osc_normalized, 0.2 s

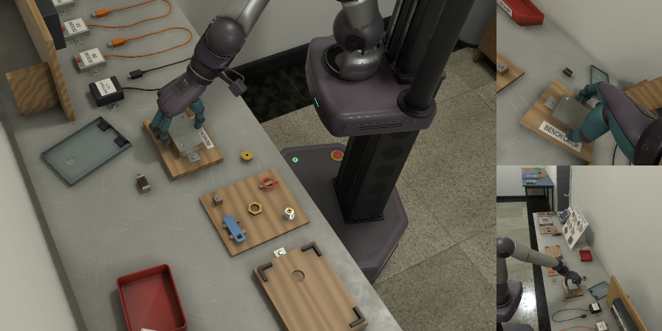R 489 178 47, 0 0 -100, 93 36 0, 65, tips 15 7 124, 24 86 125, 6 86 125, -10 40 65, -22 40 58. Base. Camera 526 983 1013, -14 -58 -80, -99 16 6

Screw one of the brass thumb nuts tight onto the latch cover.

[-0.010, 0.002, 0.048, -0.003, 0.002, 0.330, -0.12, 0.001, 0.035, 0.000, 0.000, -0.035, 0.003, 0.000, -0.031, 0.000, 0.000, 0.000, 0.000, 0.000, 0.000, 0.000, 0.000, 0.000, 0.000]
